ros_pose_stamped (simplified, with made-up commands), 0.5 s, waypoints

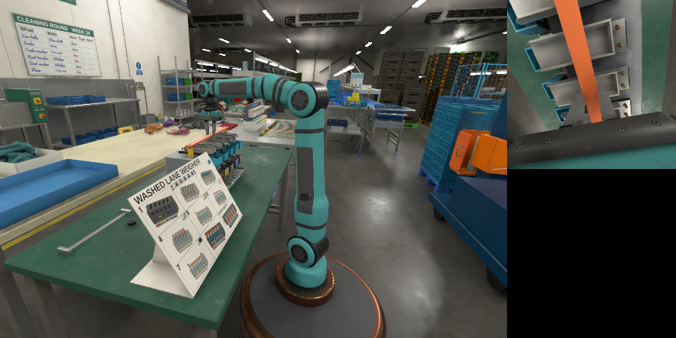R 565 355 262, 1 1 -100, 48 88 1, 25. Base. Camera -708 437 531, 91 -23 -34, -24 -97 2
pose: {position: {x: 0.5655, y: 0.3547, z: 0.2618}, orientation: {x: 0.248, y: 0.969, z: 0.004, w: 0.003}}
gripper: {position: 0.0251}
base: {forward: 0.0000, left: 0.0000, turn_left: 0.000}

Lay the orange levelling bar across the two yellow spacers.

pose: {position: {x: 0.5641, y: 0.3547, z: 0.2542}, orientation: {x: 0.248, y: 0.969, z: 0.004, w: 0.001}}
gripper: {position: 0.0153}
base: {forward: 0.0000, left: -0.0001, turn_left: 0.000}
